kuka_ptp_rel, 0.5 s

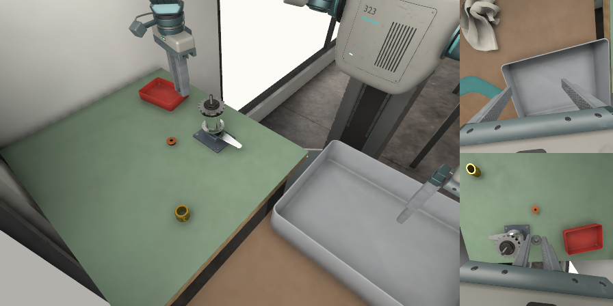R joints 105 49 -95 100 -79 95 -125, 604 -304 1013, -1 1 -100, -8 -100 -1, 25. L joints 106 61 -92 110 -79 98 -130, 541 364 1022, 0 0 -100, 0 -100 0, 128. Torso joints 646. Base. Camera 927 256 1459, -44 -49 -75, -74 67 -1

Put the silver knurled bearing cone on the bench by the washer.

R: PTP_REL {A1 -8.73, A2 1.77, A3 -4.21, A4 -1.51, A5 -7.49, A6 -9.91, A7 12.09}
R: GRIP(0.1)
L: PTP_REL {A1 0.04, A2 0.03, A3 0.02, A4 0.07, A5 0.03, A6 0.03, A7 0.05}
